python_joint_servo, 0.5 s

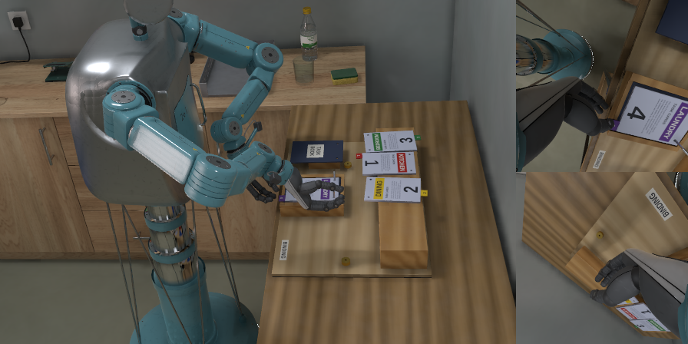R joints 84 44 -115 120 10 -70 -75, 527 -198 1026, 100 1 0, 0 1 -100, 18, tips 15 30 124, 21 63 125, 4 63 125. L joints 66 14 -113 118 25 -78 -90, 333 -17 898, 78 -43 -45, 40 -22 89, 21, tips 15 -29 124, 21 -65 125, 4 -65 125. Torso joints 401. Base. Camera 599 -1634 2138, -15 80 -58, 99 11 -10
right.servo_j([1.469, 0.767, -2.005, 2.094, 0.168, -1.220, -1.314])
right.gripper.move(0.018)
right.move_thumb(0.015, 0.030, 0.124)
right.move_index(0.021, 0.063, 0.125)
right.move_middle(0.004, 0.063, 0.125)
left.servo_j([1.146, 0.246, -1.977, 2.055, 0.429, -1.355, -1.572])
left.gripper.move(0.021)
left.move_thumb(0.015, -0.029, 0.124)
left.move_index(0.021, -0.065, 0.125)
left.move_middle(0.004, -0.065, 0.125)
torso.move(0.401)
base.move(0.000, 0.000, 0.000)

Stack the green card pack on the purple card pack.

left.servo_j([1.308, 0.400, -1.947, 2.166, 0.586, -1.246, -1.729])
left.gripper.move(0.024)
left.move_thumb(0.015, -0.028, 0.124)
left.move_index(0.021, -0.066, 0.125)
left.move_middle(0.004, -0.067, 0.125)
